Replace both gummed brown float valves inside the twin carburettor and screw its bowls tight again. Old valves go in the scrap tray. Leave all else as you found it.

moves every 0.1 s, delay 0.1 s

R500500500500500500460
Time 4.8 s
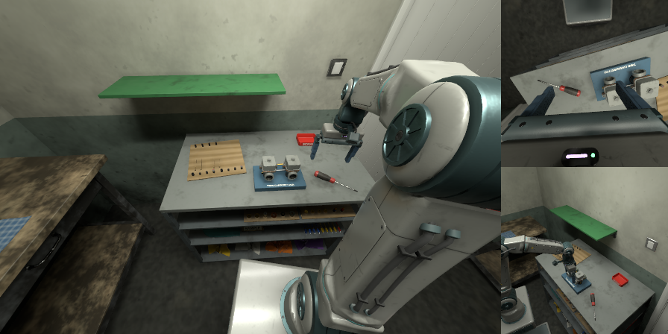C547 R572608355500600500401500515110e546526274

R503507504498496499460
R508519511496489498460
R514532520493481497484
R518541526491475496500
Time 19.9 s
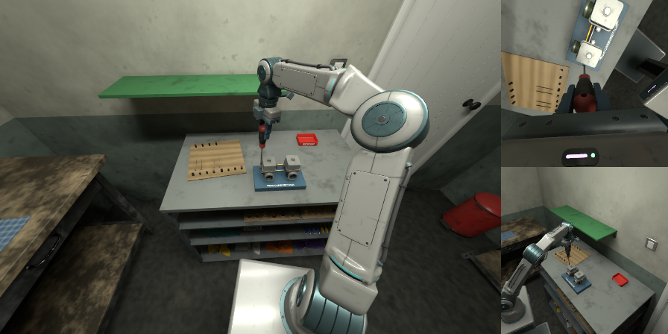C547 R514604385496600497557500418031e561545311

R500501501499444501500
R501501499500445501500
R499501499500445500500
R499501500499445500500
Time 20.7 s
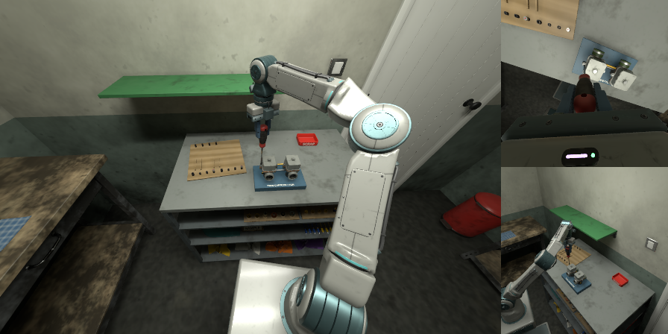C547 R513603385503600495588500548031e566555320

R502497499500547500500
R502499500500555500500
R501500500500556500500
R501499499500557500500e495488489
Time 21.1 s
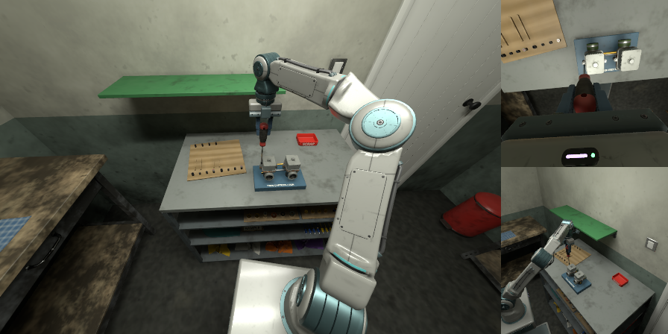C547 R513602385499600494598500482031e564549315

R502499499500557500500
R502500499500557500500
R500500498500556500500
R500499498500556500500
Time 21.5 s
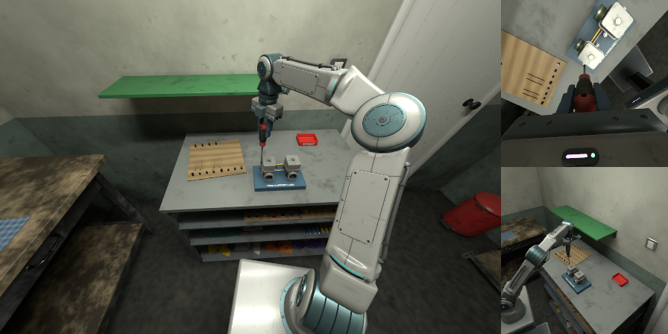C547 R514602385495600496561500421031e562545311

R501499498500557500500
R500499498500557500500
R499500498500556500500e488491489
R499500499499556500500
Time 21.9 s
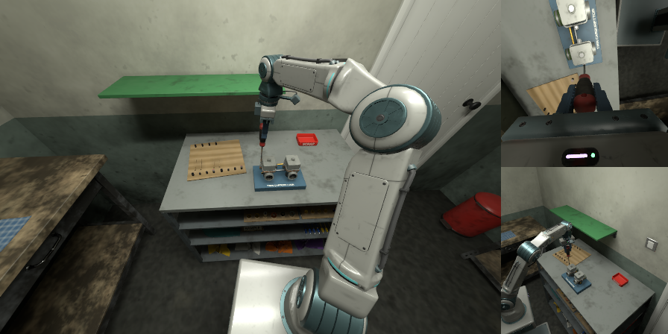C547 R514602384494600501482500402031e556539304

R499500500499557500500
R499499498500557500500
R499499498500557500500
R499499499500557500500
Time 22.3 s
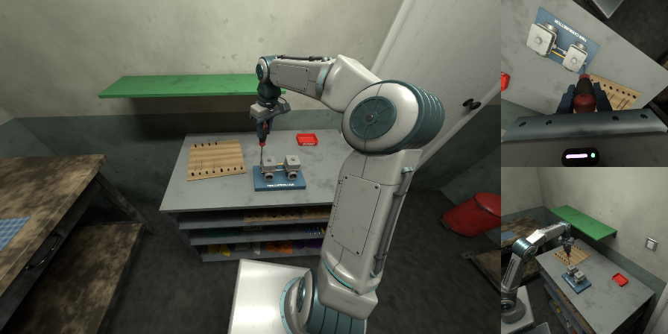C547 R514602383497600504415500447031e551536300

R498500500500557500500
R499500500500556500500
R499499500500556500500
R499500501500557500500e491501504
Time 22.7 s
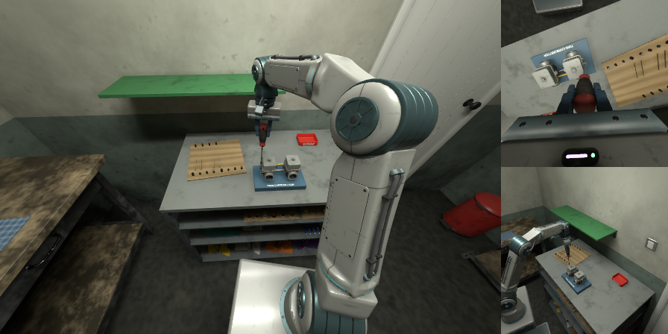C547 R513601383502600505407500538031e543535299

R499500501500557500500
R499500501500557500500
R499499501500557500500
R499500501500557500500
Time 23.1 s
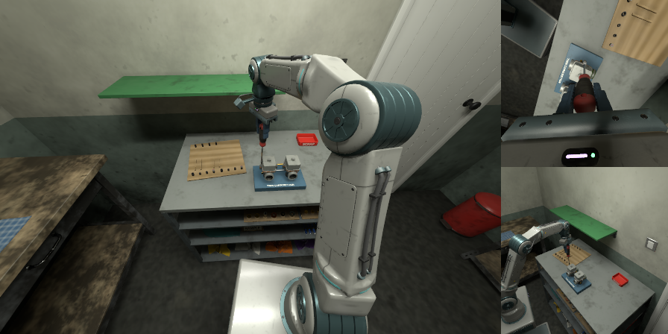C547 R513602384505600501466500594031e539536301

R501500502500557500500
R501500501500557500500
R501500501500557500500
R501499501500556500500
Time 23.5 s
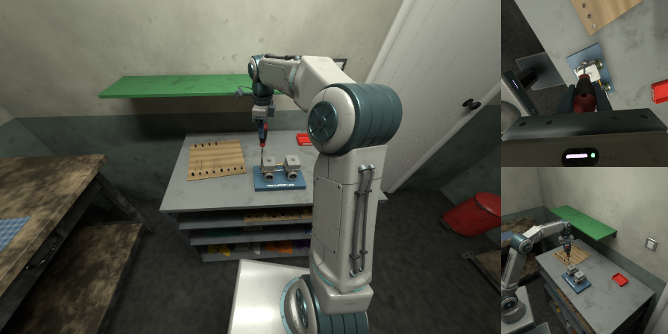C547 R513602384505600497538500592031e536536302

R502500502499552500500e497503504
R501502500500533500500
R500503501500513499500
R499503500
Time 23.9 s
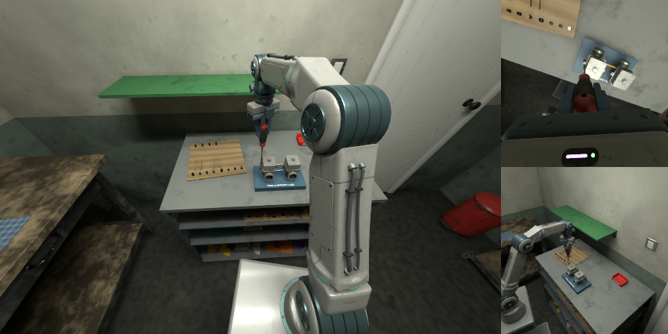C547 R513602385502600494588501547031e534537303

R500503501500500500500
R500502501
R499501502
R498501503
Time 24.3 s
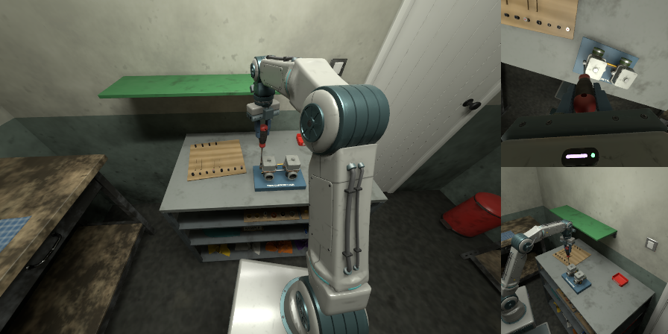C547 R513603385503600494589500545031e534538304

R498501504
R499501504
R498501504
R498501504
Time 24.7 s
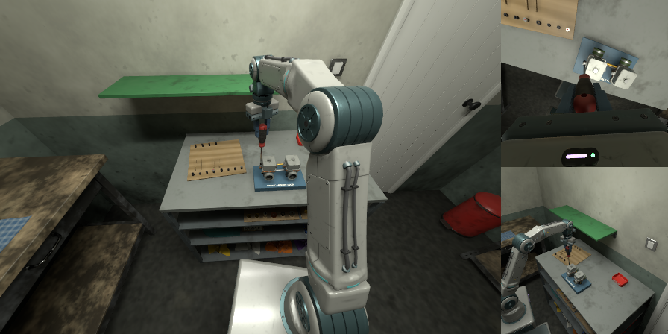C547 R512603386503600493589500545031e534539305

hold
R500502499
R502503496
R502501496
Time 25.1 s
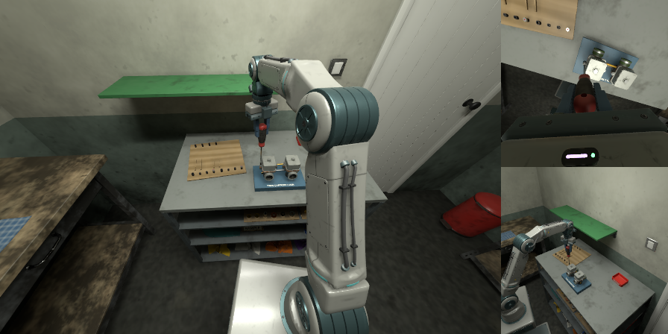C547 R512604386503600493589500545031e533539306

hold
hold
R500501501499477500500
R500501499500453500500
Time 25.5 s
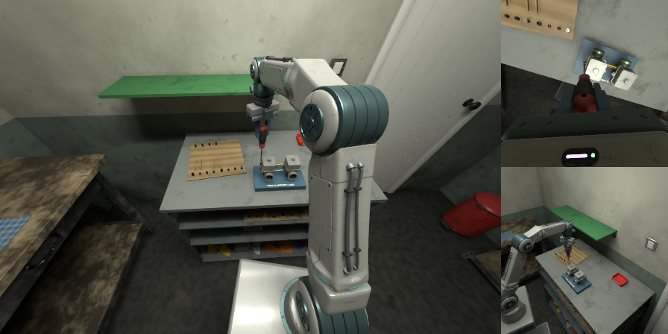C547 R513604385502600495589500545031e534538303

R500501499500443500500
R500501499500442500500
R500501499500442500500e511498497
R500501499500442500500
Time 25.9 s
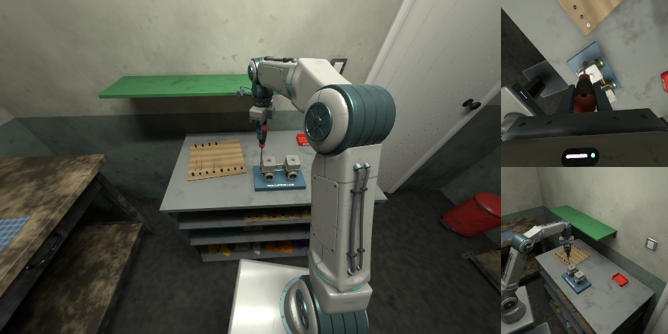C547 R512604385505600498525501597031e538537303

R501501498501442500500
R501501498501442500500
R502501500500442500500
R502501500500442500500
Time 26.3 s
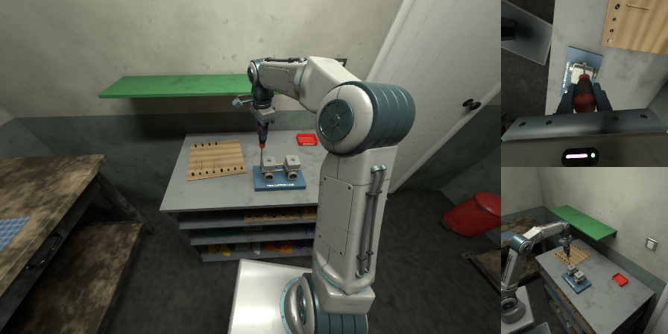C547 R512604384505600502452500588031e541535301

R502502499501442500500
R502502499501442500500e514499498
R501501501500443499500
R503501501500443500500
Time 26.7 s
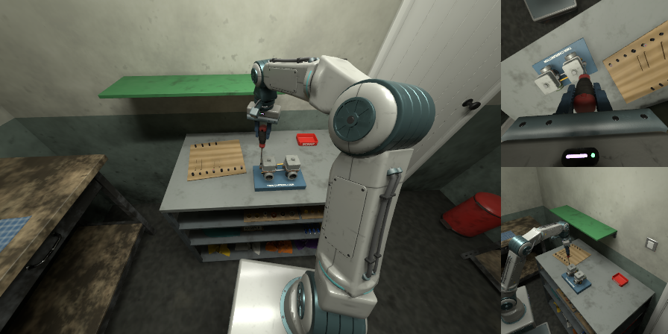C547 R513604384501600505402500522031e545535300

R502502500501442500500
R502502500501442500500e517505507
R502502502500442500500
R502501503499442500500
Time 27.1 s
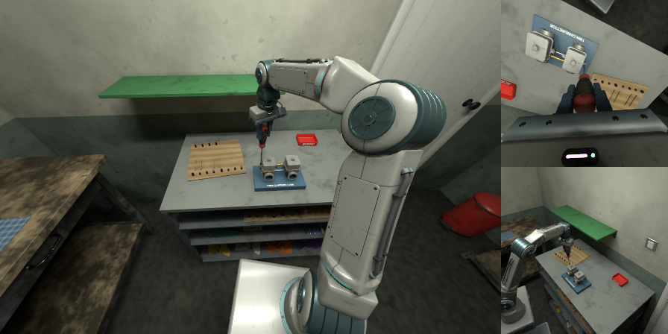C547 R514604384497600504426500433031e554537302

R501502502500442500500
R501501502500443500500
R500501502500443500500
R500501502500442500500e515516517
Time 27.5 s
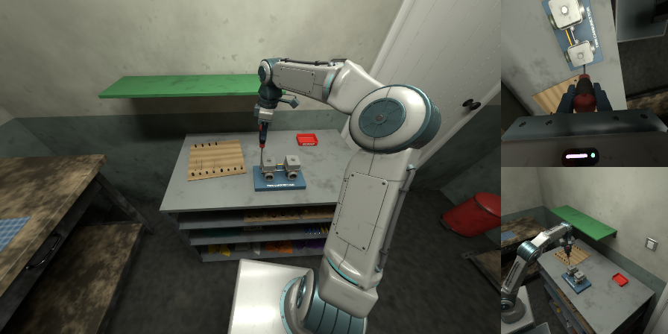C547 R514604385495600500501500400031e559542307

R500501502500442500500
R499501503499442500500
R499501502499442500500
R499501501500443500500
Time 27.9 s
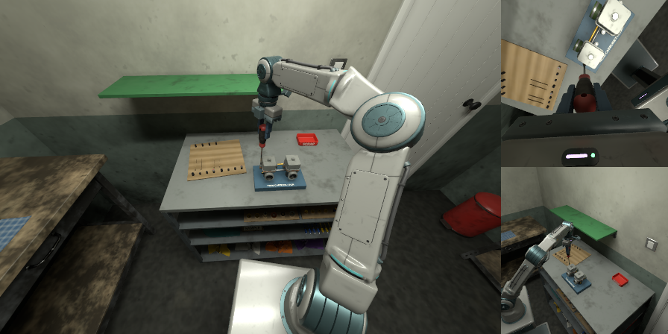C547 R514603385496600496569500428031e563547313

R500501500500443501500
R501501500500442501500e509515514
R499501499500442500500
R500501499500447500500
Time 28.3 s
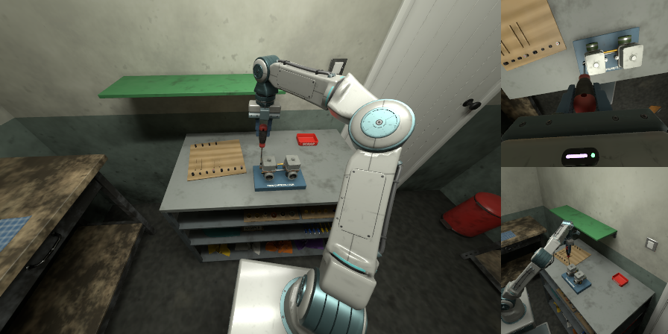C547 R513603386501600494599500515031e566554319

R500497500
R500493501499500499500
R500493499500528499500
R501497499500547500500e497491492
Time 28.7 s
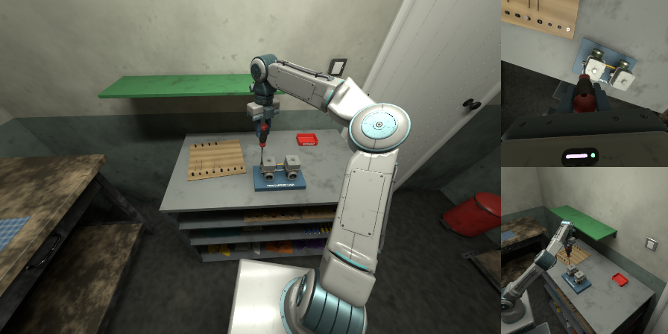C547 R513602386503600494589500546031e566555320

R502499500500555500500
R503500500500556500500
R502499499500556500500
R502499499500557500500
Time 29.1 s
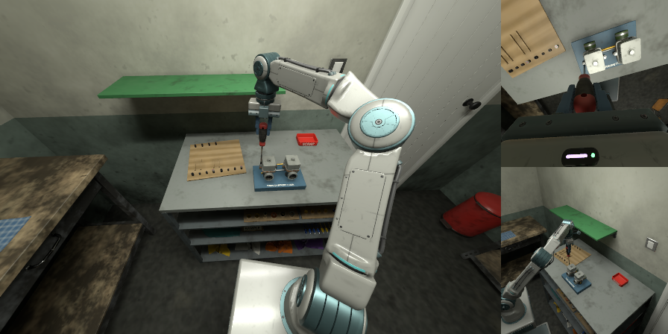C547 R513602385499600494596500473031e564550316

R502500499500557500500e494486486
R501500498500557500500
R502499497500557500500
R501499497500557500500
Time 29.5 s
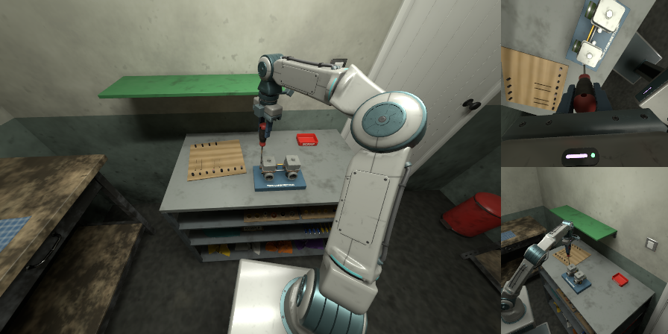C547 R514602385494600498534500406031e560542308

R498500498500556499500
R499500498500556500500e487490487
R499499498500557500500
R500499498500557500500
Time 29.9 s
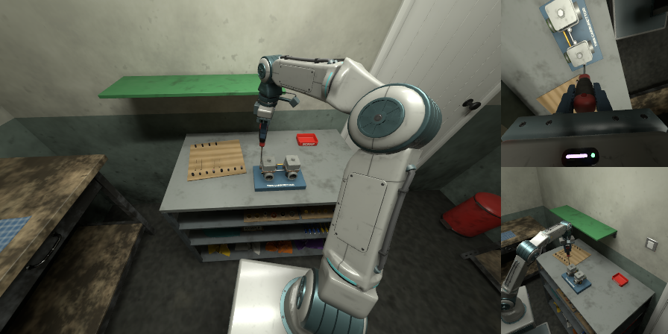C547 R514602384495600502463500407031e556538303

R498500498500556500500
R498500498500556500500
R499499499500557500500
R498499500500557500500
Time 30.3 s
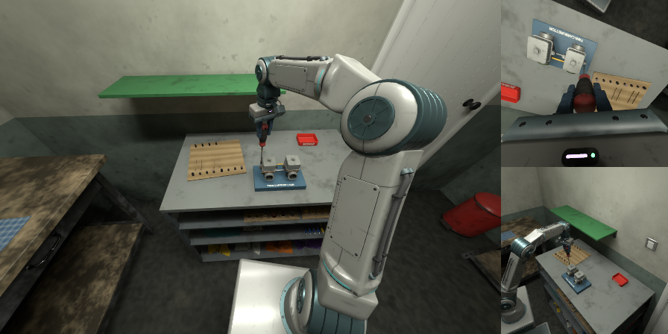C547 R514602383498600505406500465031e549535299

R498499501500557500500e490500501
R498500501500557500500
R499500501500557500500
R498500501500557500500
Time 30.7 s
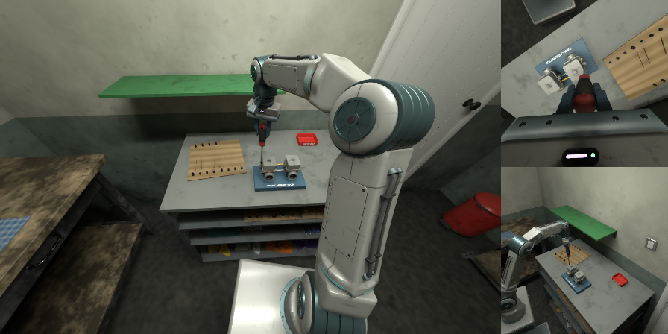C547 R513601383503600505412501547031e544535299

R498500502500557500500
R500500502500557500500
R500499502500556500500
R501499502500556500500
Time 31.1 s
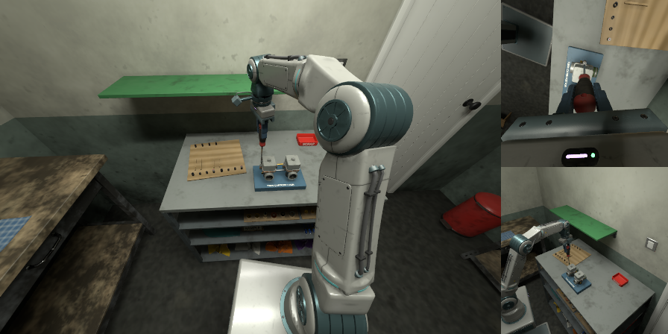C547 R512602384506600501476501597031e539536301

R501500502500557500500e495502504
R502500502500557500500
R502500501500557500500
R502500501500553500500
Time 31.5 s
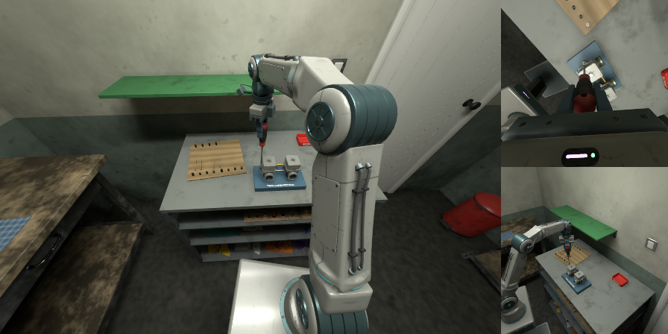C547 R513602385504600496556501583031e536537303

R500501501500533499500
R499503500500512499500
R500504499
R501503500
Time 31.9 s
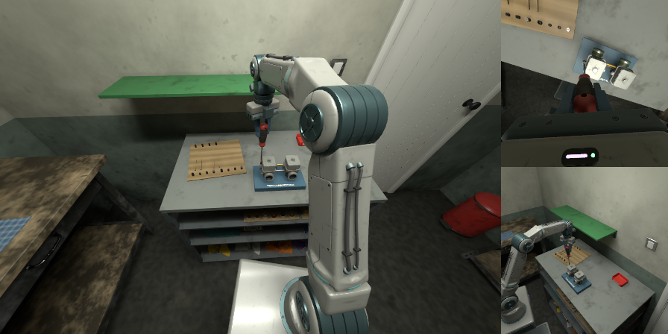C547 R513602385503600494589500546031e534538304

R500502501
R499501503
R498501503501500500500
R499501503
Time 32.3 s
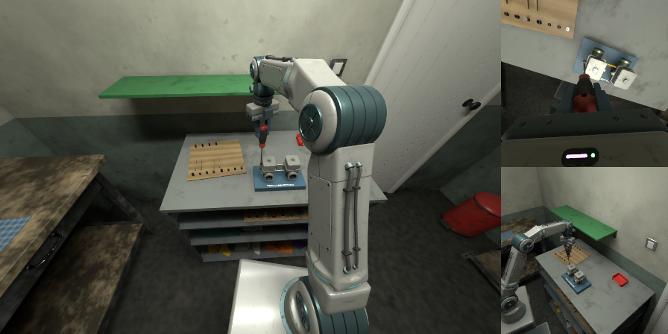C547 R513603386503600494589500546031e534538304

R498501503
R498501504
R498501505501500501500
hold
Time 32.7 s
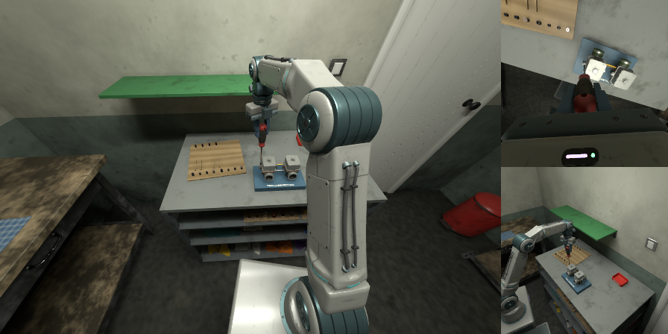C547 R512603386504600493589500545031e533539306

R500502500
R502503496
hold
hold
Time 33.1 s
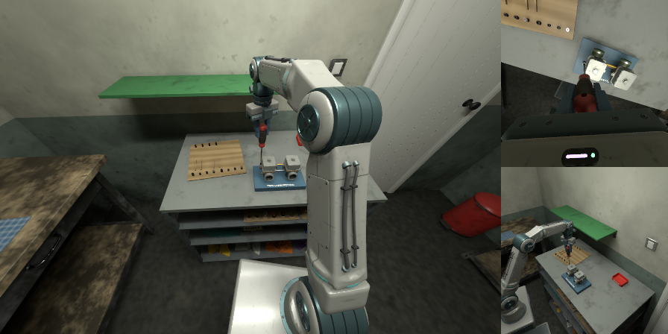C547 R513604386503600494589500545031e534538305

hold
R500501500500477500500
R499501499500453500500
R499501499500443500500e509499498
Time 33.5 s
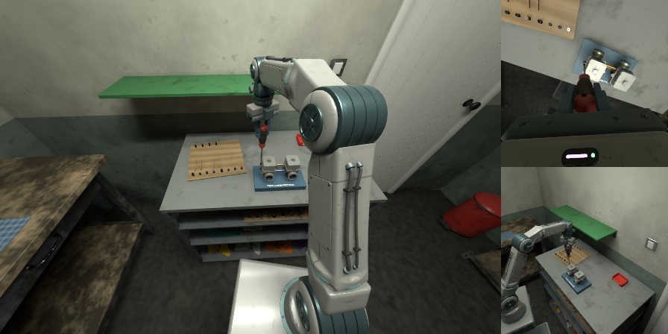C547 R513604386503600495577500564031e535538304

R499501499500442500500
R499501498500442500500
R500501497501442500500
R501501498500442500500
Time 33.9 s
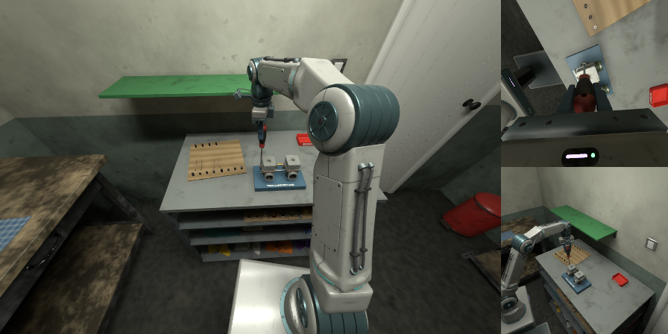C547 R512604385506600499514501599031e537537303

R502501498500442500500
R502501499500442500500e513498497
R501501499500442499500
R501501499500442499500
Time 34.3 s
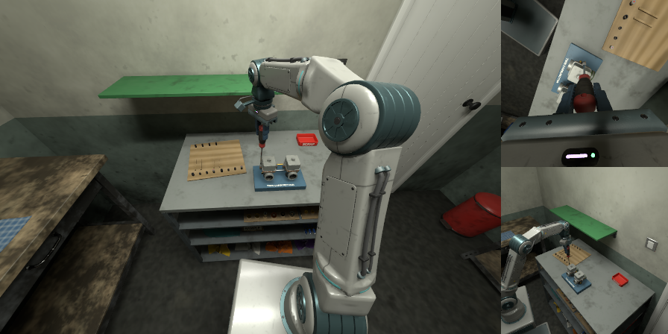C547 R513603384504600504427500568031e543535300

R503501500500443500500
R503501500500443500500
R503501501500442500500e516503503
R502502500501442499500
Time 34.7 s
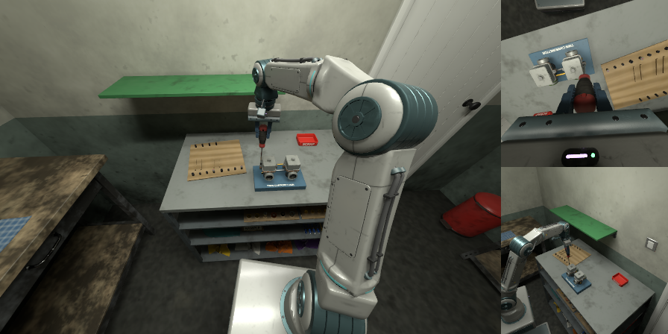C547 R513603384500600505400500501031e547535300

R503502501501443500500
R503502503500442500500
R503502503500442500500
R502502502501443500500e517511513
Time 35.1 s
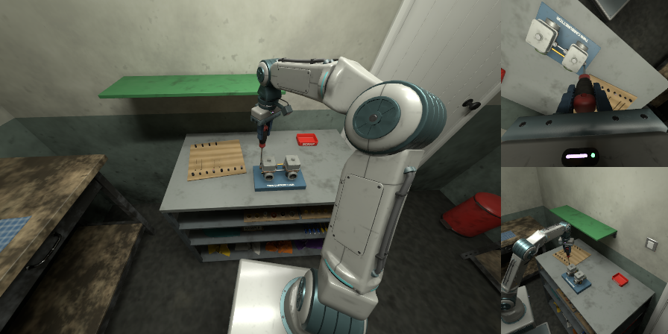C547 R514603384496600503434499425031e553537302

R501502502501443500500
R499501503500442499500
R499501503500442499500
R499501503500442500500
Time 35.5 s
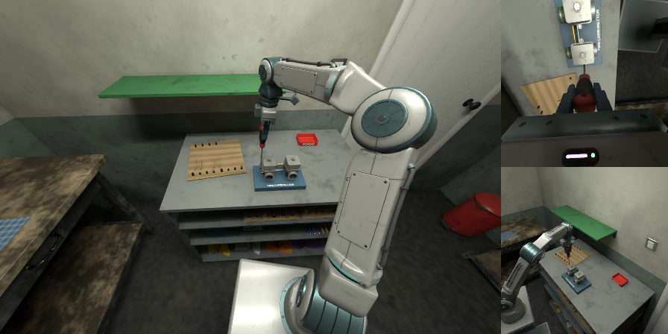C547 R514603385495600499512499401031e560542308

R501501502500443501500e513516516
R500501502500443501500
R498501501500443500500
R498501501500442500500
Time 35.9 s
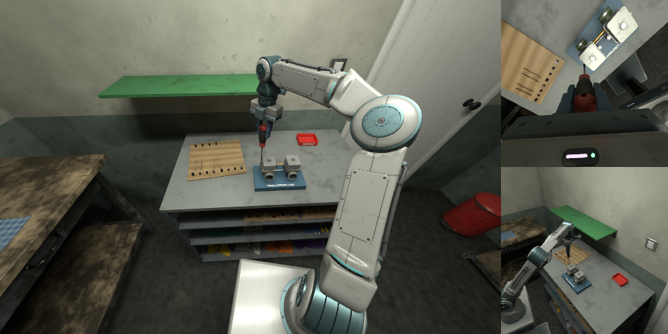C547 R514603385497600495583500444031e564549315

R498501500500442500500
R500501500500442501500e508514512
R498501499500447500500
R499497500
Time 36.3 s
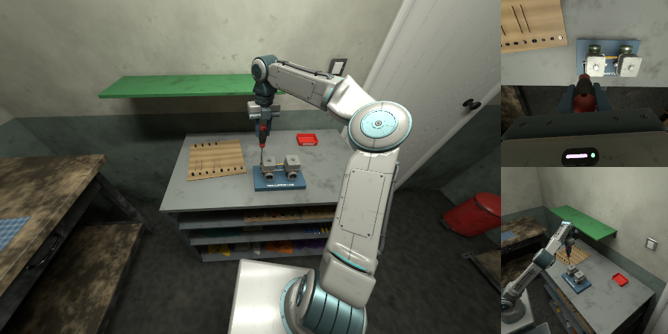C547 R513603386502600494597500526031e566554320

R501493499500500500500
R501493500500528500500
R502497500500547500500
R501500500500555500500e497490491
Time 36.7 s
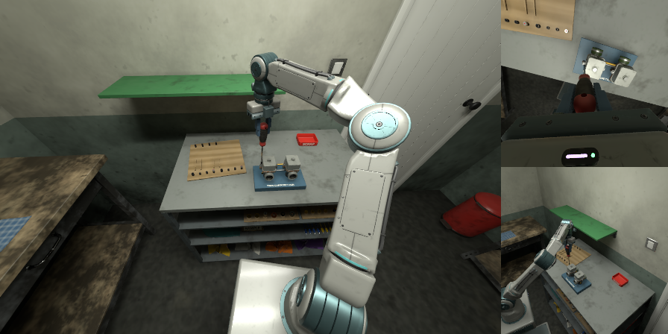C547 R513601386502600494597500524031e565553319

R502499500500556500500
R503499499500556500500
R502499498500557500500
R502500498500557500500
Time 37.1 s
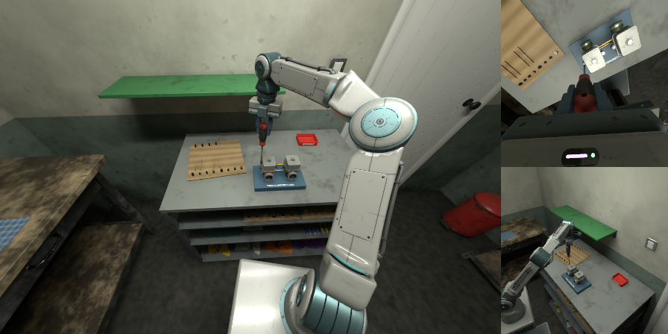C547 R514601386497600495589500454031e564549315

R502500498500557500500
R501500497500556500500e491486485
R499499498500556499500
R500499497500557500500
